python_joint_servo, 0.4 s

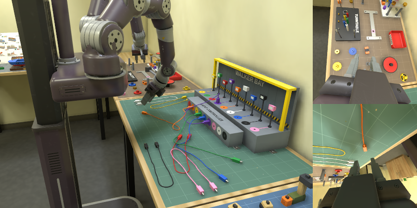R joints -38 49 34 85 71 37 19, 275 141 76, -37 44 -82, -75 -66 -1, 36. L joints 43 29 32 103 48 -26 -17, 346 559 186, 16 60 -78, 97 -23 3, 36. Torso joints 783. Base. Camera -2 -980 531, 26 89 -38, 96 -28 -1
right.servo_j([-0.659, 0.857, 0.587, 1.478, 1.239, 0.653, 0.340])
right.gripper.move(0.036)
left.servo_j([0.757, 0.505, 0.556, 1.796, 0.838, -0.451, -0.294])
left.gripper.move(0.036)
torso.move(0.783)
base.move(0.000, 0.000, 0.000)

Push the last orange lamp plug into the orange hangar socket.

right.servo_j([-0.666, 0.926, 0.593, 1.422, 1.265, 0.652, 0.337])
left.servo_j([0.758, 0.504, 0.557, 1.796, 0.837, -0.451, -0.293])
